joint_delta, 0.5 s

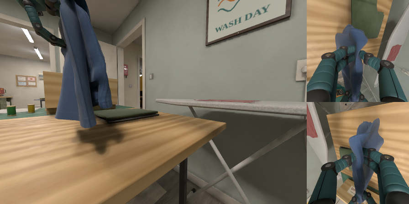R joints 168 20 -93 69 -60 115 141, 424 62 279, 21 -45 -87, -37 79 -49, 3, tips 0 -10 143, 12 10 145, -12 10 145. L joints 151 75 -90 88 -54 76 -17, 571 133 279, 23 -46 -86, 38 -77 51, 3, tips 0 10 143, 12 -11 145, -12 -10 144. Torso joints 322. Base. Camera 175 -27 110, 95 -30 -6, -30 -95 0

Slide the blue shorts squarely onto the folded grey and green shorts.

R500500500500500500500497t500522488i500482492m500483492 L500500500500500500500497t500478488i500518492m500517492 B541430590
